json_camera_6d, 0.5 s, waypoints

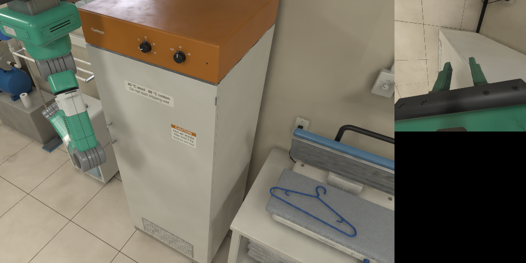R -585 26 1524, 22 48 85, 9 -88 47, 36. Base. Camera 1232, 0 -73 -68
{"arm": {"position": [-0.585, 0.026, 1.524], "rotation": [-0.971, 0.024, 0.237, 0.094, -0.876, 0.474], "gripper": 0.036}, "base": [0.000, 0.000, 0.000]}

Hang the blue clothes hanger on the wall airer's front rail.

{"arm": {"position": [-0.585, 0.027, 1.524], "rotation": [-0.971, 0.024, 0.236, 0.094, -0.875, 0.474], "gripper": 0.036}, "base": [0.000, -0.161, -0.002]}
